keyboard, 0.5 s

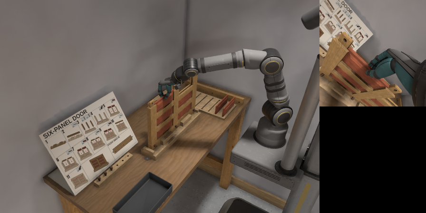R 17 690 1098, -9 100 4, -82 -9 56, 5, tips 12 30 105, 18 48 105, 4 47 106. Base. Camera 979, 0 56 83, 100 0 0

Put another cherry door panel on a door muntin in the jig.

> d12 r30 w7 z11 thumb 1 -8 0 index 0 9 1 middle -1 9 0
